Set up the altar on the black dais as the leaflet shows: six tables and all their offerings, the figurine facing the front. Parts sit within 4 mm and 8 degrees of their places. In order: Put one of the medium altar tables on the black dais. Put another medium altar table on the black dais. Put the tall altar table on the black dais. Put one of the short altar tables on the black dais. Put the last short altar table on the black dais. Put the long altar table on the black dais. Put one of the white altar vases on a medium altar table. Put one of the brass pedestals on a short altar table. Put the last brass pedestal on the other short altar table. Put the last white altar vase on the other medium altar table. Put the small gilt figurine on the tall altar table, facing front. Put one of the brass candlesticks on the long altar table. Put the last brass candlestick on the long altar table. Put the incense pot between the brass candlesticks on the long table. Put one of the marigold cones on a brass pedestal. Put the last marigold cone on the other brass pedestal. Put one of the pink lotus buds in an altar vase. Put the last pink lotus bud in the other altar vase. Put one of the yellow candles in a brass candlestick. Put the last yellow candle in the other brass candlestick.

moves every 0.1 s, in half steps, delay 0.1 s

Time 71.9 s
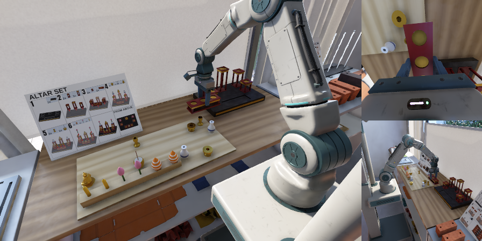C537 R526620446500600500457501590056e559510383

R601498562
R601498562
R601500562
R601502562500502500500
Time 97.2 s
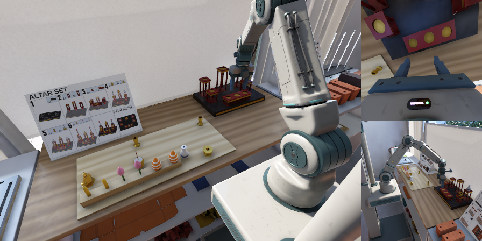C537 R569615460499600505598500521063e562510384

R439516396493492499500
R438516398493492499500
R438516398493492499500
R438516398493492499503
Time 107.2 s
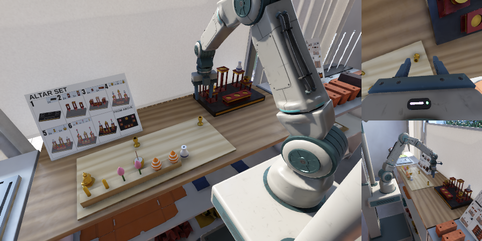C537 R522613440500600501599500517060e545507370

R458514394507520501500
R458514394508520500500
R458514394508520500503
R456514393508518500500
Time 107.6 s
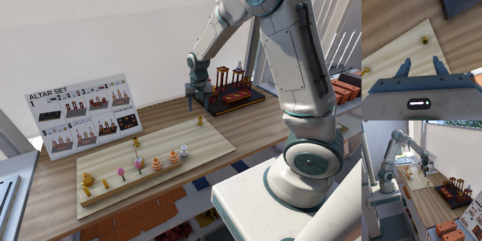C537 R514616418501600507600499502060e544501356

R458514394507518501500e492486434
R458514394508520500500e489490436
R459516393507520499500e488494438
R459518393507520499500
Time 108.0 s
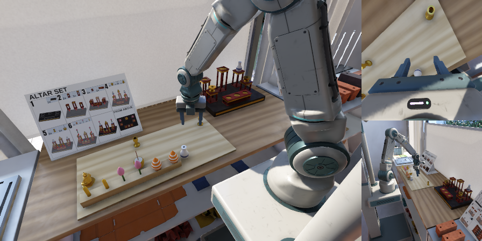C537 R505619397502599514599499489063e543498343

R462520399507520499500
R466522411507518499500
R472526431504514499500
R484526462503508500500
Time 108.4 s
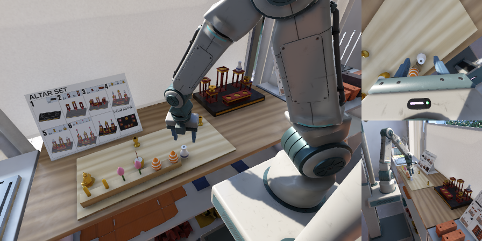C537 R498623378505598518597499476063e540498331

R494524486
R501514499
hold
hold
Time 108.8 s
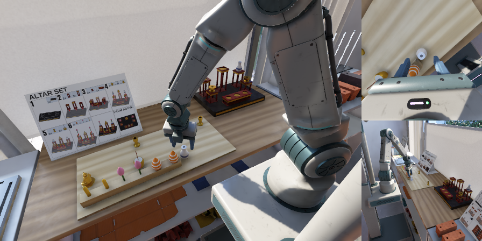C537 R497627375506598519597499474063e535500328

hold
hold
R500512503500502500500
R500524506500502500496
R501538507
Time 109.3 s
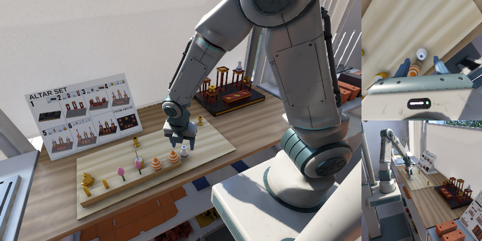C537 R497628375506598519596499473062e535500328

R503546508500500500496
R504548510
R503544508500500500496
R501530507
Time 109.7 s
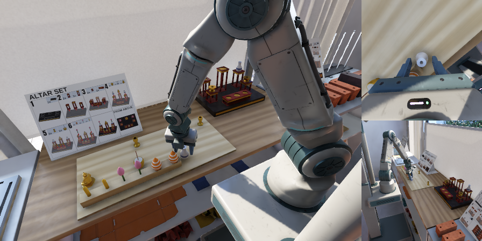C537 R497637377506598519596499473050e527505331

R501520504500500500496
hold
hold
hold
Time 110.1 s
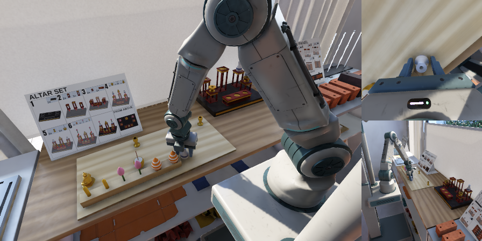C537 R498641378506598519596499473046e524507333

R500500500500500500496
hold
R500500500500500500496
hold
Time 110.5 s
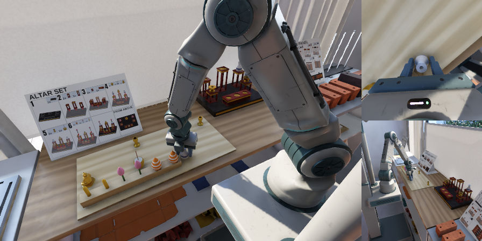C537 R498641378506598519596499473038e524507333

R500500500500500500496
hold
R500500500500500500496
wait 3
R500482500
R500462500
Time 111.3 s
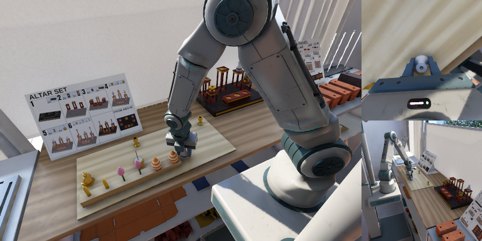C537 R498641378506598519596499473035e524507333

R501436501
R503420508
R512424542
R522438578
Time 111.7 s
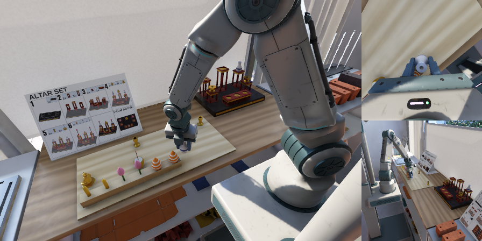C537 R497630378506598519596499473035e533502330

R528456603
R530466607
R530474610500500500500
R531476611
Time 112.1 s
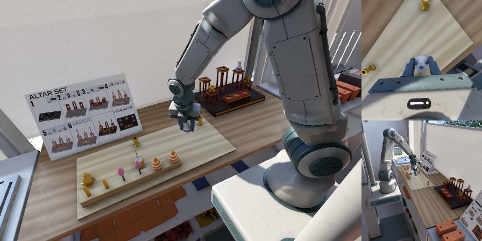C537 R502620396506598518596499473035e539499338

R531476611
R530474610
R530476610
R532476610
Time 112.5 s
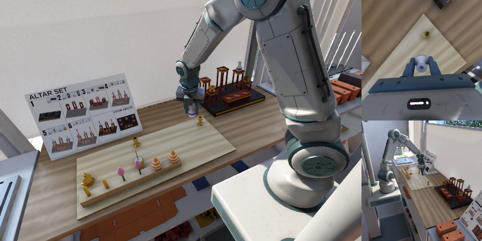C537 R508615418506598518596499473035e539501348

R532476610
R530476610
R530476610
R530474610
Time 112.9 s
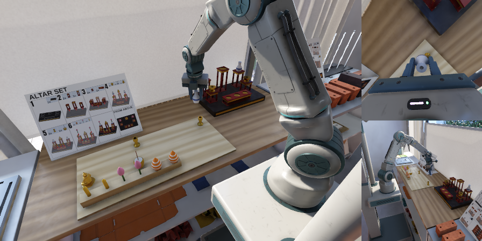C537 R515609443506598518596499473035e538507363

R531474609
R531476609
R530478610
R531478611
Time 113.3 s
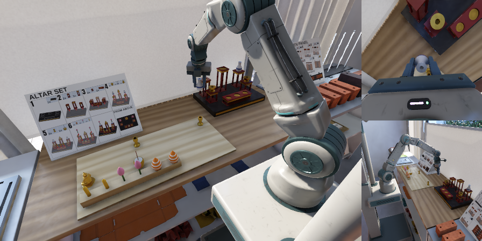C537 R521605462506598518596499473035e538512374

R530480610
R531482609
R530488604
R527498596
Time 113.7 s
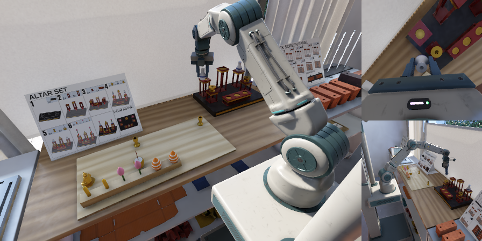C537 R527601485506598517596499473035e540524390

R518514568
R509528539
R502530516
R500524506
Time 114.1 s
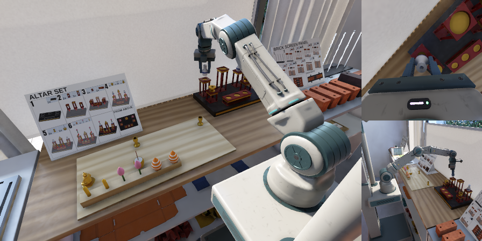C537 R531604499506598517596499473035e544537402

R500514500
hold
hold
hold
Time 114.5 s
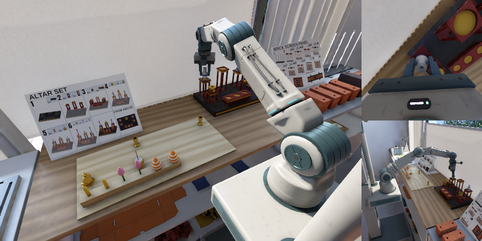C537 R531607500506598518596499473035e543538403

hold
R501506499
R501514499
R501516499500498500500
R500514500
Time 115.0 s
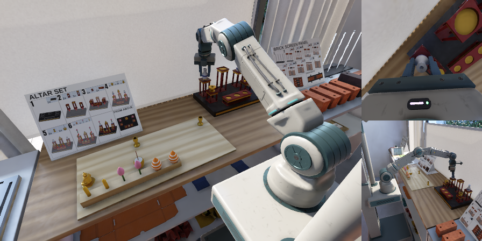C537 R531609500506598518596499473035e543538403

R500508500
R500506500
R500504500
hold
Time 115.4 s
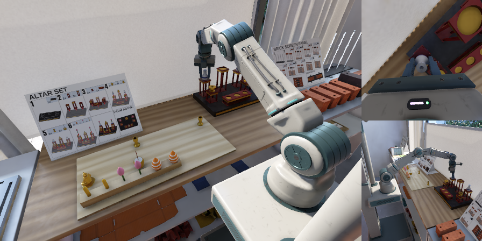C537 R531611500506598518597499474035e543539403

hold
R500502500500500500516
hold
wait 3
R500500500
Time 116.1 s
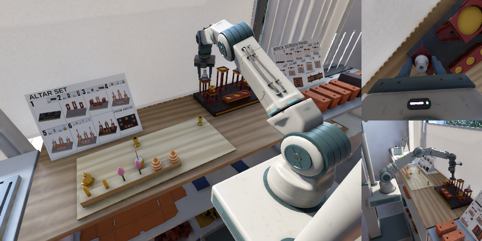C537 R531611500506598518597499474051e543539403

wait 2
R499482496
R497462492
R497438489
R494432483
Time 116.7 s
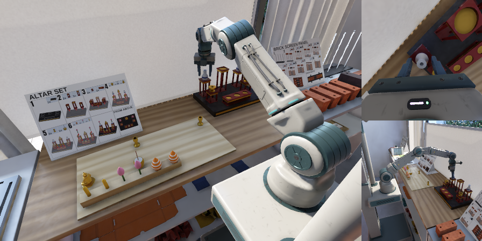C537 R531606499506598518597499474051e543537402

R477440466496500501500
R455458445493498501500
R437482427490498502500
R425498413489498503497
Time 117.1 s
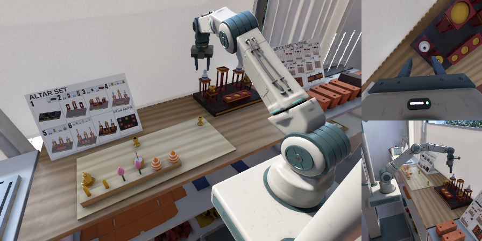C537 R525596491505599516597499475051e542530397

R420512408487496504500e464468448
R420518408486496503500
R420520408486496503500
R420518408486498503500
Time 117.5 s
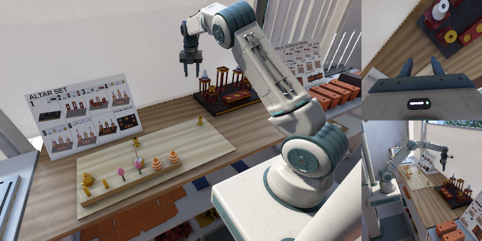C537 R509598472502600507597499477048e535524387

R421518406486498503500
R421518406487496502497
R421518406487496502497
R420518408487496504500
